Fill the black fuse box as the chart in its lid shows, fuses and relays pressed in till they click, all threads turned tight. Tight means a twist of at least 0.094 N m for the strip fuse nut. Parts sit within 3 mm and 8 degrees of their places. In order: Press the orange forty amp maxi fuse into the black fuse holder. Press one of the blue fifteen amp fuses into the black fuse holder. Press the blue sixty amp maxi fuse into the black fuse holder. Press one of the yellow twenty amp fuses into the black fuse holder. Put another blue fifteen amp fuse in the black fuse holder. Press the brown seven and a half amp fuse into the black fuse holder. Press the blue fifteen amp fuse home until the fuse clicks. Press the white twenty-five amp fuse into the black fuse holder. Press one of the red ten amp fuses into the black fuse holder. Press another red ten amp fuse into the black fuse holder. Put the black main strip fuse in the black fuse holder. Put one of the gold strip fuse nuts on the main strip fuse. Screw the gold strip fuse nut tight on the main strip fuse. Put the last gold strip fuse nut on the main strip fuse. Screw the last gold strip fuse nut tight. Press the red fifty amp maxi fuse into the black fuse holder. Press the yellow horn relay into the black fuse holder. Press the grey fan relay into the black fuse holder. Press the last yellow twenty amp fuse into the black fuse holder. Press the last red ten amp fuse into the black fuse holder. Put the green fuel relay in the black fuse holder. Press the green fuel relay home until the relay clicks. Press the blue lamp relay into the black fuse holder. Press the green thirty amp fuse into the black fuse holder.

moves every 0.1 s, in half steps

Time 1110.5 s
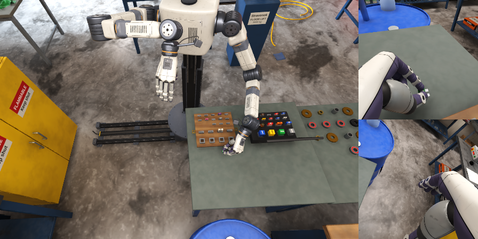C559 R492659389500600500477500403096t515488623i521606624m504606625r487607622l472604602e420623443 L561772361437577497502506600000t515462624i516444625m507456566r490458558l479459553e610727467

L507480511471518494500
L507480511470520493500
L505478512470520493500
L503480515470520493500
L503482515468522489500
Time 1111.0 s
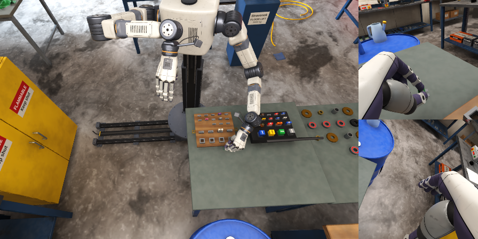C559 R492659389500600500477500403096t515488623i521606624m504606625r487607622l472604602e420623443 L562767364440579486520532592000t515462624i516444625m507456566r490458558l479459553e613726472

L502482520466524487500
L502480523466524485500
L498482530464526481500
L493484536464528475500
L490488541463528469500
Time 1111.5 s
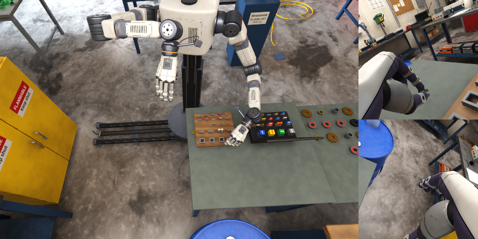C559 R492659389500600500477500403096t515488623i521606624m504606625r487607622l472604602e420623443 L562762371450582473547553571000t515462624i516444625m507456566r490458558l479459553e613727479

L487492547466526466500
L489494548468526466500
L489494548470526464500
L493498549470526462500
L499504548470524462500
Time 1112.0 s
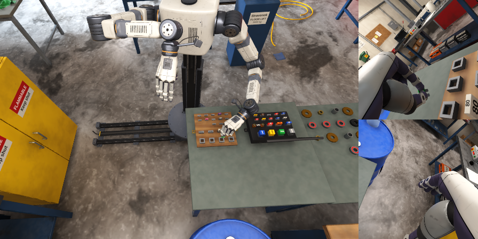C559 R492659389500600500477500403096t515488623i521606624m504606625r487607622l472604602e420623443 L560760383470585457578548540000t515462624i516444625m507456566r490458558l479459553e619724488

L512512549470520462500
L520518548468516460500
L531524547466514459500
L538528545465512461500
L539528543467508462500
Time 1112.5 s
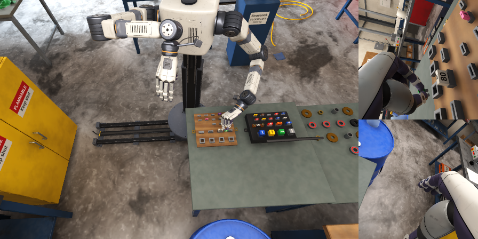C559 R492659389500600500477500403096t515488623i521606624m504606625r487607622l472604602e420623443 L566764393491578438595525517000t515462624i516444625m507456566r490458558l479459553e624718501

L536530541470506464500
L528532529479506472500
L516532516488504483500
L506520505495500493500
hold
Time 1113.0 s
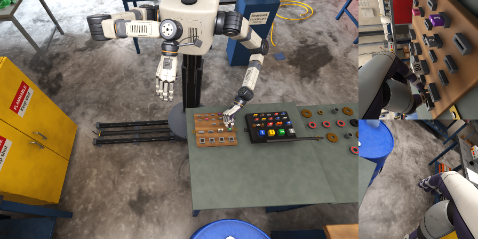C559 R492659389500600500477500403096t515488623i521606624m504606625r487607622l472604602e420623443 L574772401506564424599503510000t515462624i516444625m507456566r490458558l479459553e625715509

L500500500500500500500
hold
L500500500
L500508500
L501514498
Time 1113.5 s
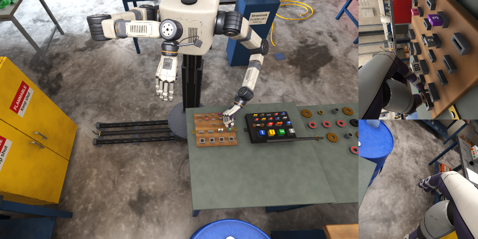C559 R492659389500600500477500403096t515488623i521606624m504606625r487607622l472604602e420623443 L574773401506564423599503510000t515462624i516444625m507456566r490458558l479459553e625715509

L501512498
hold
hold
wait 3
Lt500499499i500501499m500500501r500500502l500500502
Lt500503500i500497500m500501505r500501504
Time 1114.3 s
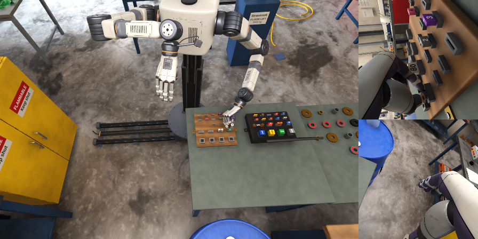C559 R492659389500600500477500403096t515488623i521606624m504606625r487607622l472604602e420623443 L574774401506564424599503510000t515462624i516444625m507456566r490458558l478459553e625715508

Lt500505501i499495501m500500504l500501505
Lt500505501i499495501
Lm500500502r500500502l500500503
L500498500r500500502l500500502
L500486500m500500502r500500502e498500506
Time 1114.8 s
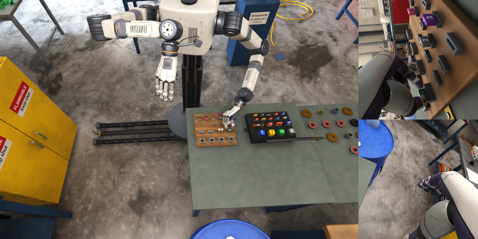C559 R492659389500600500477500403096t515488623i521606624m504606625r487607622l472604602e420623443 L574774401506564424599503510004t515467624i516440625m507456571r490459563l478460558e625715508

L500472500m499500502r500500502e498498509
L499464502m499500502r500500502l501501501e501496508
L499464502m500500502e502494507
L500478500e501496506
Le499500502
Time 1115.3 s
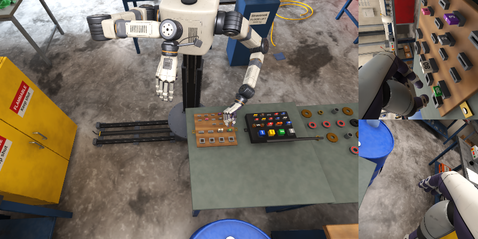C559 R492658389500600500477500403096t515488623i521606624m504606625r487607622l472604602e420623443 L574766401506564424599503510004t515467624i515439625m506456574r490459566l479461560e625714511

hold
L500500500
L500498500502500501500t500502500i500498500
L499490494506498508500
L500482484513492519500
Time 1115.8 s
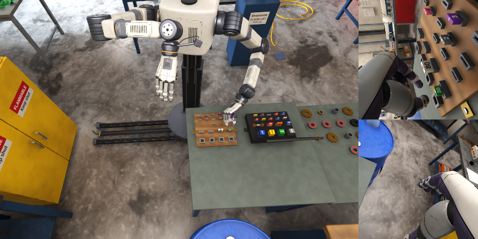C559 R492659389500600500477500403096t515488623i521606624m504606625r487607622l472604602e420623443 L574765400504566425599505511006t515468624i516438625m507456574r490459566l479461560e626714510

L500470474521484531500
L500462469529478540500
L496460471535472542500
L491468477538466539500
L483474486540462533500e459538490
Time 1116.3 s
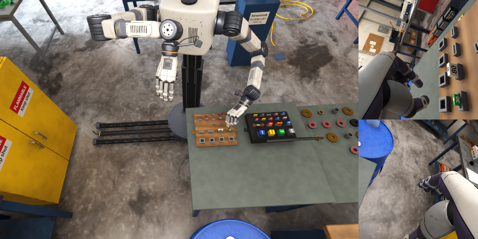C559 R492659389500600500477500403096t515488623i521606624m504606625r487607622l472604602e420623443 L573757394493583445588531537007t515469624i516438625m507456574r490459566l479461560e624718504

L478482495542458527500e443548494
L477488499542454522500e429552495
L477494502540452515500e420552493
L483500504538448511500e414550494
L493508505535444508500e411544494
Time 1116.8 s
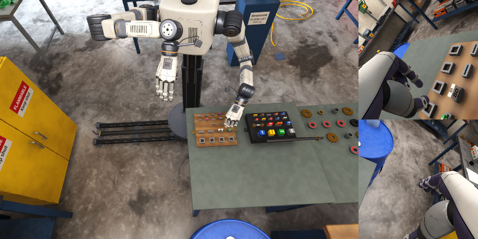C559 R492659389500600500477500403096t515488623i521606624m504606625r487607622l472604602e420623443 L567755395493597475557524579007t515469624i516438625m507456574r490459566l479461560e605731502

L509516505529442506500e411536501
L522524505523440504500e431524505
L531530503517440498500e469510506
L537534502513442497500e497500503
L531534503508454496500e505498504
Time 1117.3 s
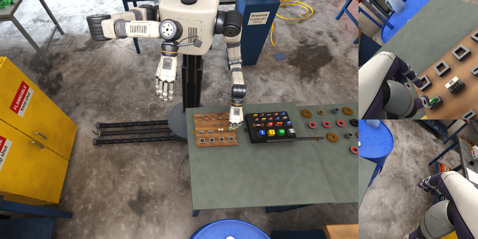C559 R492659389500600500477500403096t515488623i521606624m504606625r487607622l472604602e420623443 L573762397498600493506508600007t515469624i516438625m507456574r490459566l479461560e591736503

L522530502505470497500e493502502
L510520501
L500506500500496500500
hold
hold
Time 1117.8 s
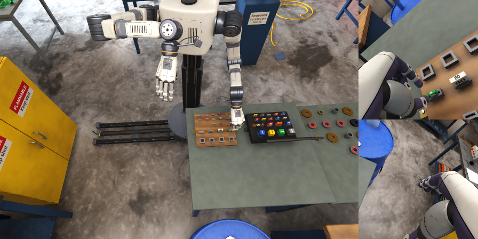C559 R492659389500600500477500403096t515488623i521606624m504606625r487607622l472604602e420623443 L576766397500600495492505600007t515469624i516438625m507456574r490459566l479461560e590736503

L496516499e515496497
L490534497503502500500e526492493
L491538498e518494497
L496530499
L500516500
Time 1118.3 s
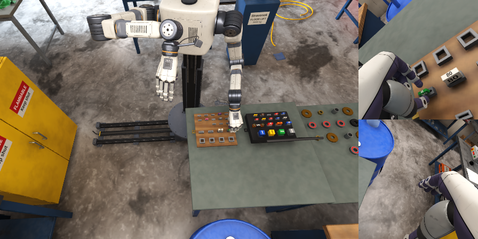C559 R492659389500600500477500403096t515488623i521606624m504606625r487607622l472604602e420623443 L574773397501600496493504600007t515469624i516438625m507456574r490459566l479461560e593735503

hold
L500500500
Lt500494500i500505500
hold
Li501505500
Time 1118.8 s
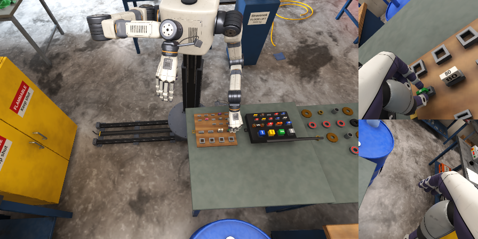C559 R492659389500600500477500403096t515488623i521606624m504606625r487607622l472604602e420623443 L574774397500600496493504600000t515464625i516442625m507456574r490459566l479461560e593735503

Lt500495500i501505500
Lt500495500i501505500
Lt500495500i500505500
Lt500497499i500504499
Lt501492497i501508497m500500498r500500498l500500498
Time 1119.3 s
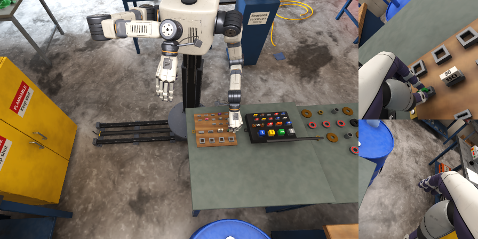C559 R492659389500600500477500403096t515488623i521606624m504606625r487607622l472604602e420623443 L574774397500600496493504600000t515462625i516445626m507456574r490459566l479461560e593735503

Lt501487494i502512494m500500497r500500497l501500497
Li502512495m500500497
L500498500t501486495i502513495m500500497r500500497l501499497
L500492500m500500497r500500497
L500484500t502487496m500500497l500500498
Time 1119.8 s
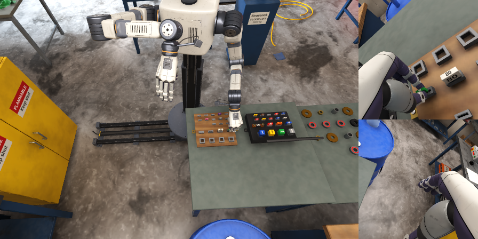C559 R492659389500600500477500403096t515488623i521606624m504606625r487607622l472604602e420623443 L574773397501600496493504600000t515460624i516445625m507456569r490460561l479460555e593735503

L500474500m500500497r500500497l500500498
L500472500
L500480500m500500497r500499497l500499498
hold
Lm500500497r500499498l500499498
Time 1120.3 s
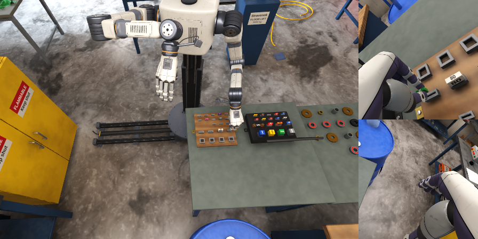C559 R492659389500600500477500403096t515488623i521606624m504606625r487607622l472604602e420623443 L574768397501600496493504600000t515460624i516445625m507456565r490459557l478459552e594735502

hold
L500498500
L500484500m500499498r500499499l500499499
L503466500
L516450506500502500500
L534442510
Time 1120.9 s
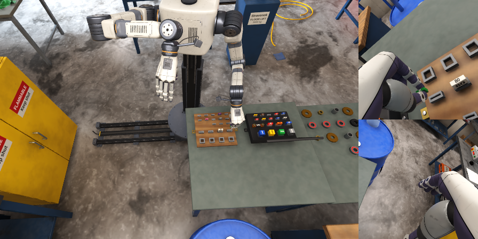C559 R492659389500600500477500403096t515488623i521606624m504606625r487607622l472604602e420623443 L576762397500600496493504600000t515460624i516445625m507455562r490458556l478458551e596735501

L556456518500502500500
L576476524
L585492529499502502500
L585496529
L586500528
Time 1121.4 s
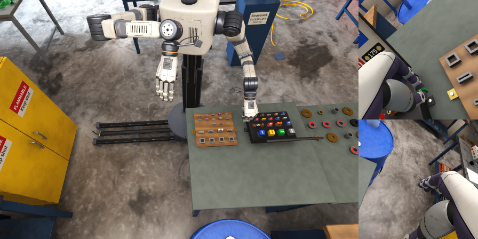C559 R492659389500600500477500403096t515488623i521606624m504606625r487607622l472604602e420623443 L595755404500600495495505600000t515460624i516445625m507455562r490458556l478458551e609727510

L586500528498502499500
L585500526
L583502528
L585502529
L586500528
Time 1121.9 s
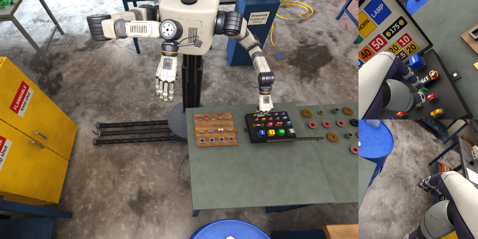C559 R492659389500600500477500403096t515488623i521606624m504606625r487607622l472604602e420623443 L617755412500600494496506600000t515460624i516445625m507455562r490458556l478458551e618715521

L586500528500502500500
L583504528
L570520522498502499500
L551536517
L528542510
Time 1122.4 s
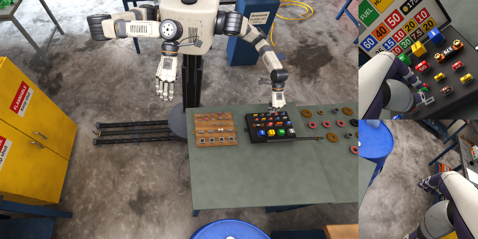C559 R492659389500600500477500403096t515488623i521606624m504606625r487607622l472604602e420623443 L637759418500600494497506600000t515460624i516445625m507455562r490458556l478458551e623707526

L507538504
L500522500
L498508499
hold
hold
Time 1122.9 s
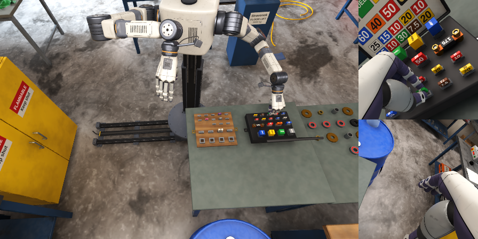C559 R492659389500600500477500403096t515488623i521606624m504606625r487607622l472604602e420623443 L638764419500600493497507600000t515460624i516445625m507455562r490458556l478458551e622708525

L503506503500502500500
L505512504
L503514503
L500514503502500501500
hold
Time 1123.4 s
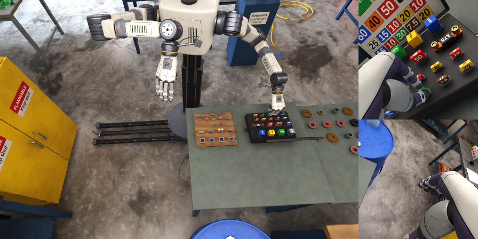C559 R492658389500600500477500403096t515488623i521606624m504606625r487607622l472604602e420623443 L639766419500600493498507600000t515460624i516445625m507455562r490458556l478458551e622708525

hold
hold
L505510504t502485495i503516494r499499500
L509510505t502482493i504519492
L507510504
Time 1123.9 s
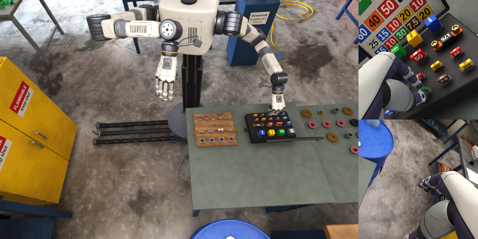C559 R492659389500600500477500403096t515488623i521606624m504606625r487607622l472604602e420623443 L639766419500600493498507600000t516460624i516445626m507455562r490457556l478458551e623708525

hold
L497510503
L492510504
hold
hold
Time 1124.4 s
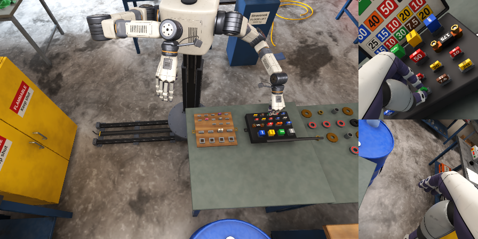C559 R492659389500600500477500403096t515488623i521606624m504606625r487607622l472604602e420623443 L639766419500600493498507600000t515460624i516445626m507455562r490457556l478458551e622708525

hold
L492510504t502481493i504521491
L489512504t502480492i504522490
L489512504t503480492
L492512504
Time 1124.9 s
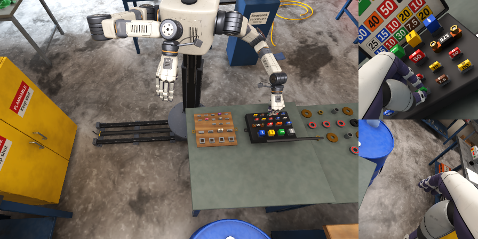C559 R492658389500600500477500403096t515488623i521606624m504606625r487607622l472604602e420623443 L638766419500600493498507600000t514459624i517445626m507455562r490457556l478458551e622709526

L500512503
L507512504
L507512504
hold
hold
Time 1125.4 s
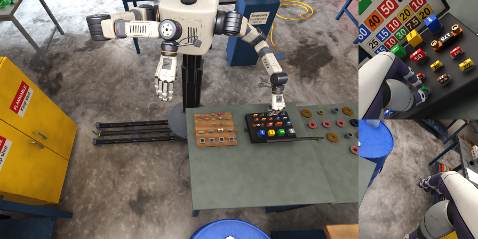C559 R492659389500600500477500403096t515488623i521606624m504606625r487607622l472604602e420623443 L639766419500600493498507600000t516460624i517445626m507455562r490457556l478458551e622708525

hold
L505512504i504523489
L507512504t502479491i504524489
hold
L505512504
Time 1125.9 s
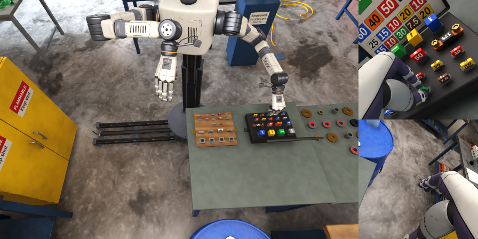C559 R491659389500600500477500403096t515488623i521606624m504606625r487607622l472604602e420623443 L639766419500600493498507600000t516460624i516445626m507455562r490457556l478458551e623708525

L499512504
L492512504
L492512504
hold
hold
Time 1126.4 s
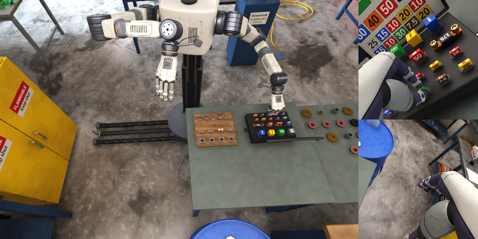C559 R492658389500600500477500403096t515488623i521606624m504606625r487607622l472604602e420623443 L639767419500600493498507600000t515459624i516445626m507455562r490457556l478458551e622708525

L499504502t502480492i504523490
L500498500502500501500t502486495i503517494
L500498500t501495498i501506498
Lt500501500i500499500
Lt500503500i500497500
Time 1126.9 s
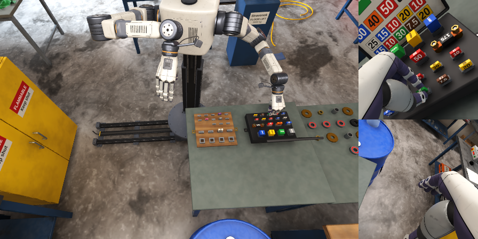C559 R492659389500600500477500403096t515488623i521606624m504606625r487607622l472604602e420623443 L639766419500600494498506600000t515461624i516443626m507455562r490457556l478458551e622708525

Lt500504500i499495500
L500500500t500508500i499493499m500501505r500502503l501502504
Lt500506500i499495499m500501504r500502506l500501503
Lm500501508r500501504l501502506
L501498498498502499500i499500500m500500505r500500502l500501503
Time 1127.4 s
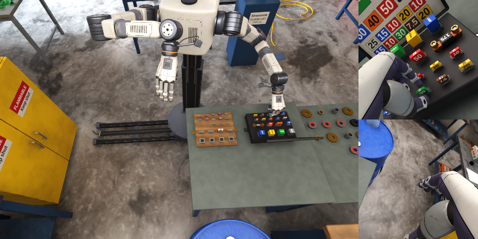C559 R492659389500600500477500403096t515488623i521606624m504606625r487607622l472604602e420623443 L639766419500600494498506600007t515469624i515437625m507456569r490459561l478460556e623708525

L500486500498506499500i500501500r500500502l500500503
L500474500500512500500i500501500m499500502l500500502
L500476500501530498500m499500502r500500502e533470491
L500488500503550497500t500495500i501505500m500500503r500501504l501501502e544464479
L500496497503560497500
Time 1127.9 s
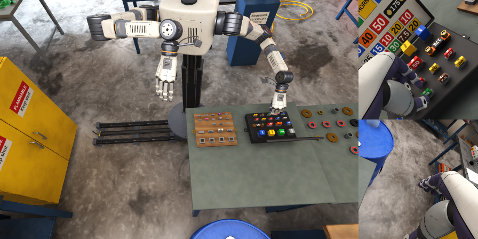C559 R492658389500600500477500403096t515488623i521606624m504606625r487607622l472604602e420623443 L639762419500600495526505596003t515467624i516440625m506456573r490460565l478461559e629702524

L500496497503564497500t500495500m500500502
L498494499503566497500t500498499i500502499
L498494499503566497500t501494498i501507498m500500499r500500498l500499499
L498494499503564497500t500498500i500502500m500501500r500499500l501500500
L500494500503566497500t500494499i500505499m500500498r500500499l501500499
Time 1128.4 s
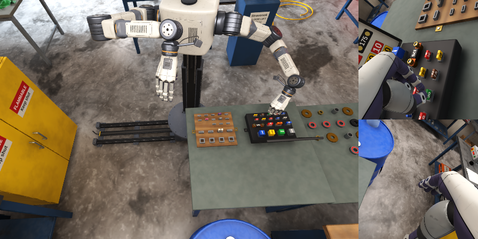C559 R492658389500600500477500403096t515488623i521606624m504606625r487607622l472604602e420623443 L638760419500600497576502565000t516461624i517446625m506457574r490460565l479461559e638697512

L501496498503566500500t500491497i501508497m500500497r500500497l501500497
L501496498503566500500t499500500i500501500m500500501r500500501l500500501
L500494497504564498500t500501500m499500500r500500499l500499500
L498496499503560497500t500502501i500498501m500500502r500500502l500500502e520472439
L500502500501546498500t500502501i500498501
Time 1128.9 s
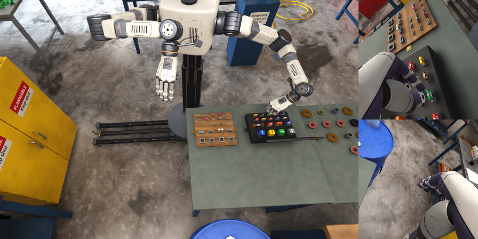C559 R492658389500600500477500403096t515488623i521606624m504606625r487607622l472604602e420623443 L638759419501600499599500513000t515461624i517446625m506457573r490460565l479461559e645691495

L500508500503532500500t500502501
L500506500502516501500m500500501
hold
hold
hold
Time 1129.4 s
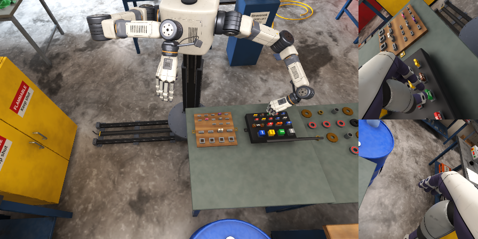C559 R492659389500600500477500403096t515488623i521606624m504606625r487607622l472604602e420623443 L638760419500600500600500502000t515462624i516444626m506457574r490460566l479461559e646690491

L500512503501498498500
L502524504
L503528505503500500500
L503526505504500501500
L504530508
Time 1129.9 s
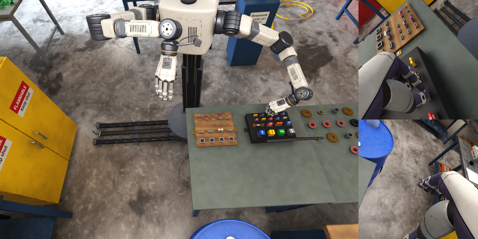C559 R491658389500600500477500403096t515488623i521606624m504606625r487607622l472604602e420623443 L638764420500600501600500503000t515462624i517445625m506457574r490460566l479461559e645691489

L506534508503500500500i499499500
L506532505
L506532505
L506532505504498501500
hold
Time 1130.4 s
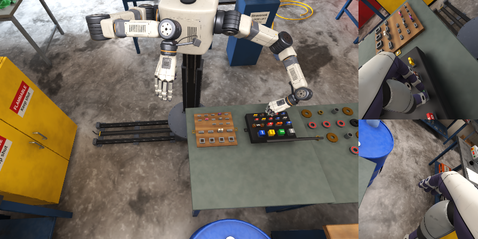C559 R491658390500600500477500403096t515488623i521606624m504606625r487607622l472604602e420623443 L638764420500600502600500503000t515462624i516445625m506457574r490460566l479461559e645691489

hold
L506536505i499499501
L506540505506500499500i499498501
hold
hold
